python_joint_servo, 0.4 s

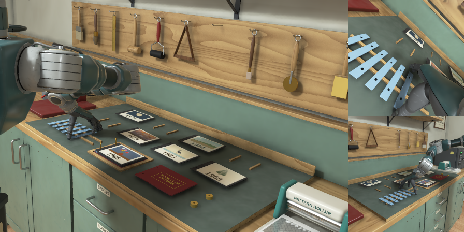R joints 76 19 -103 86 41 -85 112, 597 -25 35, 2 -1 -100, 83 -56 2, 96, tips 16 -11 123, 24 127 113, 4 127 121, -15 127 113, -28 76 109. Torso joints 712. Base. Camera -817 -535 612, 95 8 -31, 11 -99 6
arm.servo_j([1.334, 0.331, -1.796, 1.508, 0.711, -1.477, 1.961])
arm.gripper.move(0.096)
arm.move_thumb(0.016, -0.011, 0.123)
arm.move_index(0.024, 0.127, 0.113)
arm.move_middle(0.004, 0.127, 0.121)
arm.move_ring(-0.015, 0.127, 0.113)
arm.move_little(-0.028, 0.076, 0.109)
torso.move(0.712)
base.move(0.000, 0.000, 0.000)

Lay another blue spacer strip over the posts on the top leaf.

arm.servo_j([1.326, 0.329, -1.798, 1.499, 0.702, -1.469, 1.964])
arm.move_thumb(0.015, -0.016, 0.121)
arm.move_middle(0.004, 0.121, 0.123)
arm.move_ring(-0.015, 0.127, 0.112)
